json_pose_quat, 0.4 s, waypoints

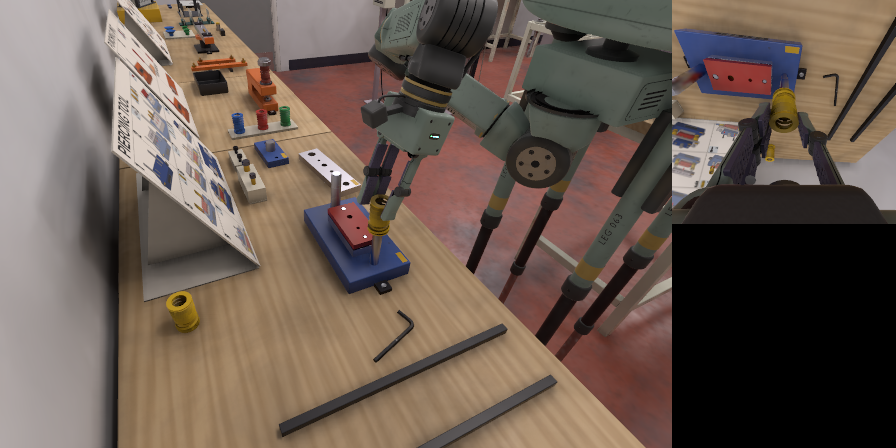R 619 41 163, 29 2 -96, -10 100 -1, 34. Base. Camera 870 406 477, -33 -69 -64, -91 41 3
{"arm": {"position": [0.619, 0.041, 0.163], "rotation": [0.147, -0.049, 0.988, 0.002], "gripper": 0.034}, "base": [0.000, 0.000, 0.000]}

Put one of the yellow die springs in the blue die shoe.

{"arm": {"position": [0.618, 0.040, 0.115], "rotation": [0.147, -0.049, 0.988, 0.003], "gripper": 0.022}}
